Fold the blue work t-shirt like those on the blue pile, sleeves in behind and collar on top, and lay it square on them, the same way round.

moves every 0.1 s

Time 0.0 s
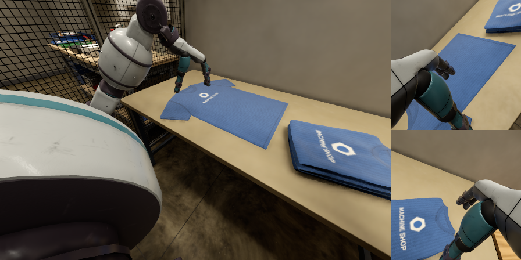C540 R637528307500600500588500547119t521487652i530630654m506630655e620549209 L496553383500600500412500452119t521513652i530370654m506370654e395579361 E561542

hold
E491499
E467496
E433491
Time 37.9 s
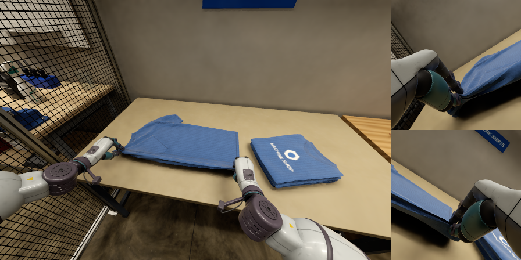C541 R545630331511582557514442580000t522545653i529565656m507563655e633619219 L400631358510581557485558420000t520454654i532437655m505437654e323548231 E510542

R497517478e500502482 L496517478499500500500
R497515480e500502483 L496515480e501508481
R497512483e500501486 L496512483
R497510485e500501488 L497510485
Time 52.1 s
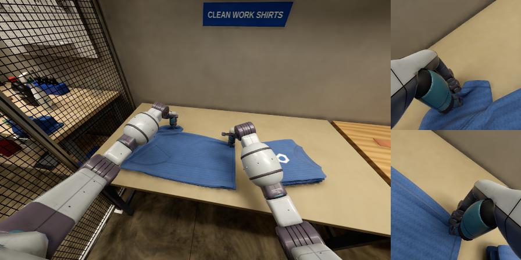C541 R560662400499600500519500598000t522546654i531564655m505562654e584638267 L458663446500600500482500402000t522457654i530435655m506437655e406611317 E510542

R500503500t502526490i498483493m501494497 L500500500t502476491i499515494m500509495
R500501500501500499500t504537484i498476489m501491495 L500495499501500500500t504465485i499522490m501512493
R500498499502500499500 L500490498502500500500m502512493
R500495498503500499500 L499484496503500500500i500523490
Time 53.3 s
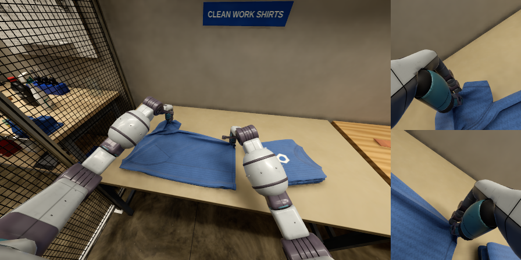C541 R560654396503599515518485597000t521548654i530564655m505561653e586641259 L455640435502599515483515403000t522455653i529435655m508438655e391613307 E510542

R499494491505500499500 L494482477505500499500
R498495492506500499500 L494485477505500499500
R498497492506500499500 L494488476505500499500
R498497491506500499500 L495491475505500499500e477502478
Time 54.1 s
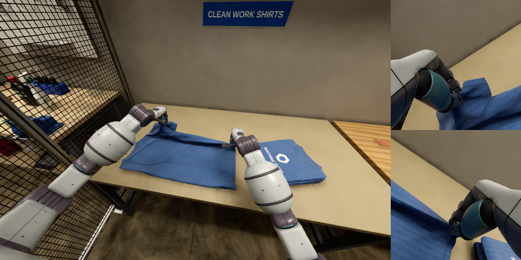C541 R558650389505595530517469594000t521548654i530564655m507561654e587646247 L450630416505595530483531406000t522455653i529435655m508438655e373615289 E510542

R499501495504500499500 L497499484503500500500
R500501497 L498500489502500500500
R499501498 L498501493
R500500499
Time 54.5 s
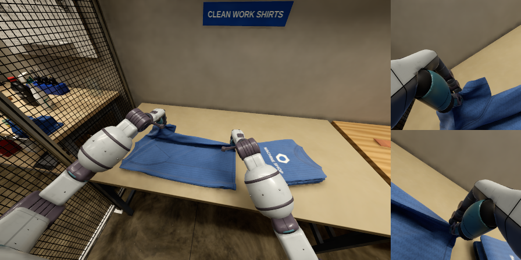C541 R558650388506594533517466593000t521548654i530564655m507561654e587647244 L449630411506594533483534407000t522455653i529435655m508438655e370616283 E510542

hold
hold
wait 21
R500500499501500500500 L500500498501500500500
R500500498502500500500 L499500496502500500500
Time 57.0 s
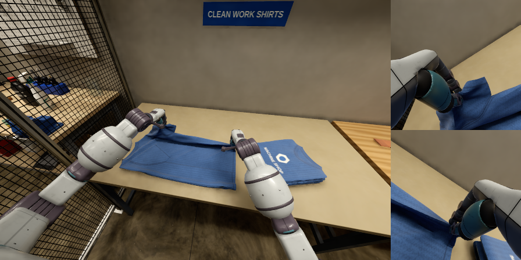C541 R558650388506594533517466593000t521547654i530564655m507561654e587647243 L449630411506594533483534407000t522455653i529435655m508438655e370616283 E510542

R500499497503500499500 L498501493503500499500
R499498495504500499500 L498501489504500499500
R498498493505500499500 L497501485505500499500
R499498492507501499500e500505484 L496502482506500499500
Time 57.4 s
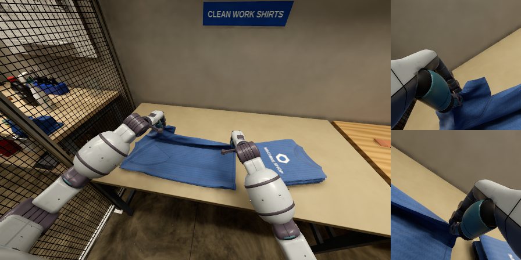C541 R558649386507592538516461591000t521547654i530564655m507561654e587648239 L448630407507592538483539409000t522455653i529435655m508438655e367618277 E510542

R499499491508501499500 L495504480508500499500
R498499489509500498500 L496506478509500499500
R498500489510500498500 L496506477509500498500
R498500489510500498500 L496507477509500498500
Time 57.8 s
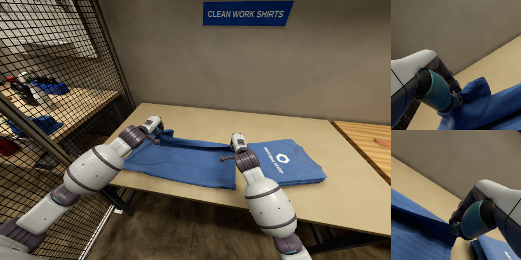C541 R557648383509586550516449585000t521547654i530564655m507561654e586651230 L446632399509587549484550415000t522454653i529435655m508438655e364622263 E510542

R498502489509500499500 L496509478509500498500
R498502489508500499500 L496511479509500499500e503514461
R499503490508501498500 L496514479509500499500e506515460
R499503490509501498500 L496516480509500499500
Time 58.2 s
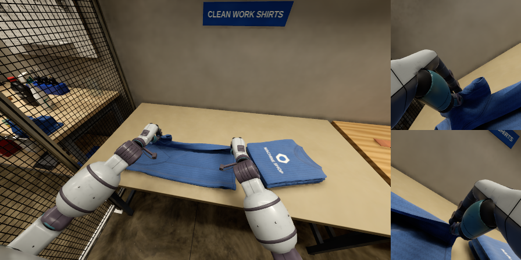C541 R556649379511579560515439578000t521547654i530564655m507561654e582653220 L444635390511579560486561422000t522454653i529435655m508438655e364628247 E510542

R498506489509500498500 L497518480508500498500
R498505489508500498500 L497517481508500498500
R499506491507500499500 L497518483508500499500
R499506492507500499500 L497519486507499499500
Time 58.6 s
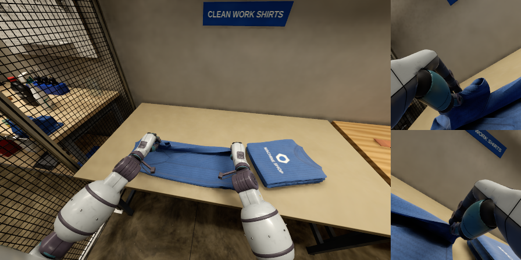C541 R556650375513572568513430571000t521547654i530564655m507561654e575656211 L443642382513572568487570430000t522454653i529435655m508438655e372636230 E510542

R499506493506500499500e483504483 L497519487505499499500
R499506493505501499500e485503486 L497519488504500500500
R499506494504501499500e489502489 L498517490504500500500
R498506495503500499500e492501490 L499515492503500499500
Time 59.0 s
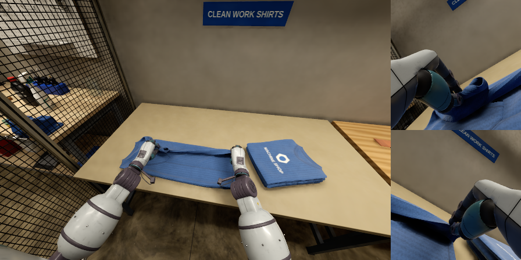C541 R555652372514567573512425565000t521547654i530564655m507561654e570657204 L442649377514567573488574434000t522454653i529435655m508438655e381642218 E510542

R500505497503500500500e497500493 L499513494503500499500
R500504497502500500500e499499495 L499510496
Re499500496 L500508497501500500500
R499501499501500499500 L499503499
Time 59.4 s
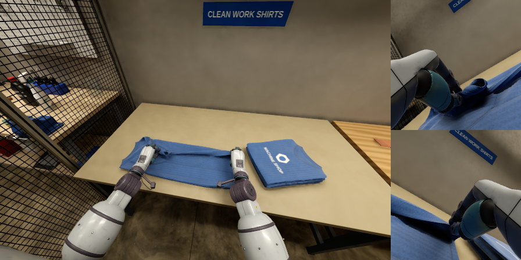C541 R555654371514564575512423563000t521547654i530564655m507561654e569657202 L441653376514565575488576437000t522454653i529435655m508438655e387644213 E510542

hold
hold
L500500500
R501500500
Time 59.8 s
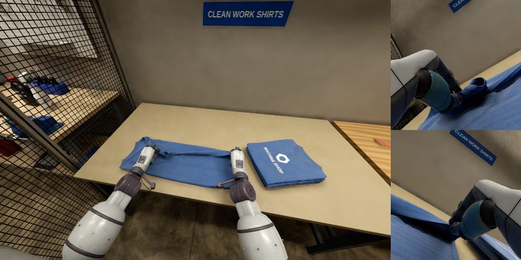C541 R555654371514564576511423563000t521547654i530564655m507561654e567657202 L441654375514565575488576437000t522454653i529435655m508438655e387644213 E510542

hold
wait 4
R500501500 L500501500
R500503499 L500503500501499500500
R500504499500500501500 L500504499
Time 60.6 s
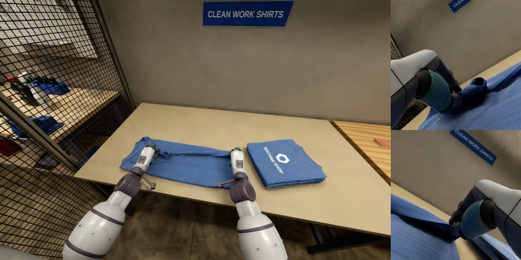C541 R555655370514564576511423563000t521547654i530564655m507561654e567657201 L441654375514564575489577437000t522454653i529435655m508438655e389645212 E510542

R501504499 L500504499
R501503499e507499500 L500503500
R500504499e511498500 L500504500
R500502499e508499500
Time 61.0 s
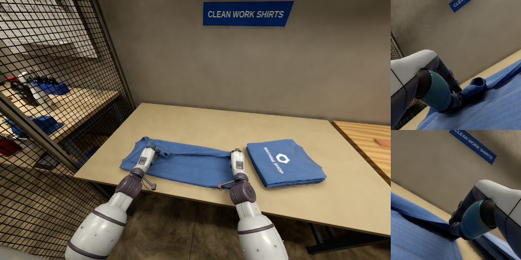C541 R555656370514564576512423563000t521547654i530564655m507561654e569657201 L441656375514564576489577437000t522454653i529435655m508438655e391646211 E510542

Re502499500
R499500500499500500500
hold
hold
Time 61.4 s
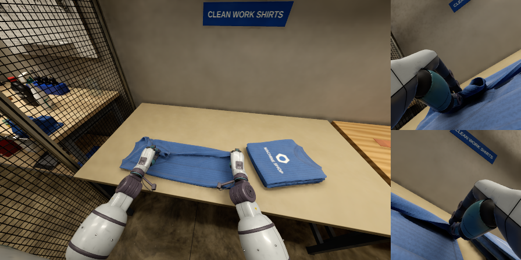C541 R555657370514565575512424563000t521547654i530564655m507561654e570657201 L441656375513564576489577437000t522454653i529435655m508438655e391646211 E510542

hold
R500499498m500491495 L500499498i500522489
R500499497t503523491i499490496m499500498 L499499497t502479491i500511494m499503496
R500498496t501498498i500509500m499517501 L499499496t500502498i501491499m498488499
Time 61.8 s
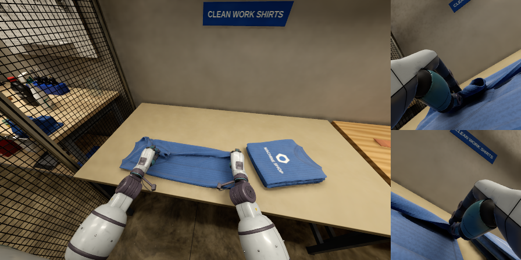C541 R555657369514565575512424563000t521548654i530564655m507562653e570657201 L441656375514564576489577437000t522454653i528434655m507437655e391646210 E510542

R500498496t501480499i500522500m499525501 L499499496t500519500i502479500m498471502
R500499496t501475500i500525498m500521500 L500499496t499523501i501481500m499476500
R499499497i500519499m500515500 L500499496i500482500m500484499
R499499497t500493500i500508499m500507500 L499499497t500507501i500492500m500496499
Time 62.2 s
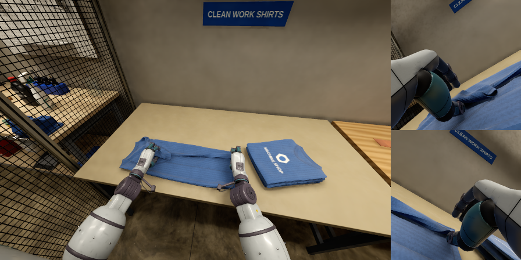C541 R555656368514564575512424563041t521527653i530589654m506587654e570657199 L441655373514564576489577437041t521473653i530413654m506411654e391645209 E510542

R499499496t500499500i500501500m500503501 L499498497i500497500
R500499496 L499498497
R500498497 L500498496t500499500
R500499498
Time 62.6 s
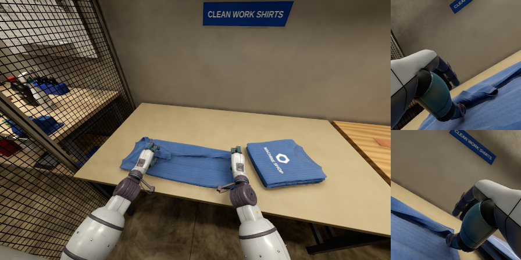C541 R554655366514565575512424563044t522525653i530590654m506590655e571656198 L440655372514564576489577437045t521475654i530409655m505409655e390645208 E510542

hold
hold
hold
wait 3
R500497499 L500497499499500500500
